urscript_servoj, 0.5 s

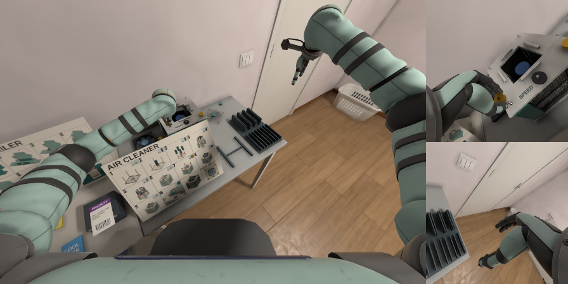R joints 75 54 -49 73 86 -110 96, 620 -324 406, -4 0 -100, 84 -54 -3, 69, tips 12 -2 104, 18 80 105, 3 80 105. L joints 52 37 -47 89 62 -114 117, 562 203 221, 0 1 -100, -84 -55 0, 17, tips 12 -24 104, 18 -53 105, 3 -55 105. Torso joints 385. Base. Head 0 52. Camera 79 -2 705, 61 0 -80, 0 -100 0
servoj([1.3020, 0.9341, -0.8512, 1.2752, 1.4947, -1.9214, 1.6721]) # right
rq_move(38) # right
set_thumb([0.012, -0.002, 0.104]) # right
set_index([0.018, 0.080, 0.105]) # right
set_middle([0.003, 0.080, 0.105]) # right
servoj([0.9011, 0.6403, -0.8157, 1.5528, 1.0806, -1.9882, 2.0442]) # left
rq_move(200) # left
set_thumb([0.012, -0.024, 0.104]) # left
set_index([0.018, -0.053, 0.105]) # left
set_middle([0.003, -0.055, 0.105]) # left
set_torso([0.385])
set_base([0.000, 0.000, 0.0000])
set_head([-0.0008, 0.8994])

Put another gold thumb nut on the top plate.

servoj([1.3021, 0.9335, -0.8508, 1.2726, 1.4944, -1.9199, 1.6696]) # right
servoj([0.8905, 0.6380, -0.8204, 1.5452, 1.0568, -1.9590, 2.0356]) # left
rq_move(246) # left
set_thumb([0.013, -0.038, 0.099]) # left
set_index([0.017, -0.045, 0.102]) # left
set_middle([0.004, -0.050, 0.103]) # left
set_base([0.000, 0.000, -0.0001])
set_head([-0.0012, 0.8975])
